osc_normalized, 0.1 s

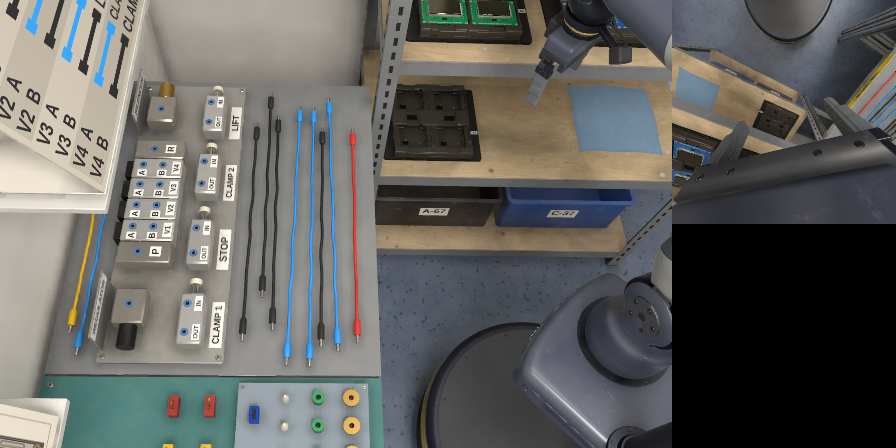R 434 -160 277, 0 0 -100, 0 100 0, 110. Base. Camera 191 633 1073, 32 -36 -88, -69 -72 4

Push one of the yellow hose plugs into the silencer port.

[0.002, 0.001, -0.053, 0.000, 0.000, 0.000, -1.00, 0.000, 0.000, 0.000]
